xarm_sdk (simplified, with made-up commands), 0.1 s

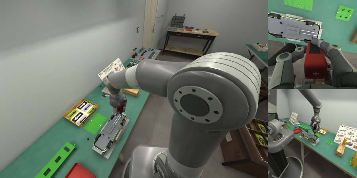R 373 296 232, 2 -1 -100, 97 -24 2, 35, tips 0 -26 174, 30 4 177, 0 32 177, -30 5 177. Base. Camera 20 162 813, 70 5 -71, 8 -100 0
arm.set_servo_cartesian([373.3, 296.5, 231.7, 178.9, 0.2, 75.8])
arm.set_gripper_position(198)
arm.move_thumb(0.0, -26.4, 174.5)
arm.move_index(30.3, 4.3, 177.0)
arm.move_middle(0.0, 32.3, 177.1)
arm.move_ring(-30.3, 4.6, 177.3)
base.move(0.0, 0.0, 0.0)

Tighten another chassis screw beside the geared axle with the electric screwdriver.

arm.set_servo_cartesian([373.4, 295.6, 228.6, 178.9, 0.2, 77.3])
arm.set_gripper_position(115)
arm.move_thumb(0.0, -6.5, 168.2)
arm.move_index(30.3, 2.1, 176.3)
arm.move_middle(0.0, 5.4, 168.0)
arm.move_ring(-30.3, 2.0, 176.4)
